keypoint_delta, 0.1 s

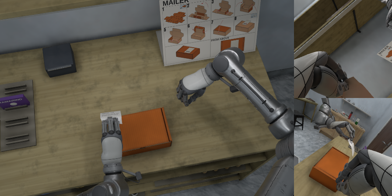R 144 1120 487, -11 98 -13, -97 -14 -22, 0, tips 18 44 134, 25 55 135, 7 54 135, -12 55 131. L -125 1103 396, -18 44 88, -4 89 -45, 0, tips 18 -49 132, 24 -59 135, 7 -59 134, -11 -52 130. Base. Camera 1298, 0 91 41, 100 0 0

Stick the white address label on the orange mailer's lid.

R500500500t500503499i499498499m500499499r500501500 L540505488500497501500497500t500478489i498517492m499508496r500500500 B500500500
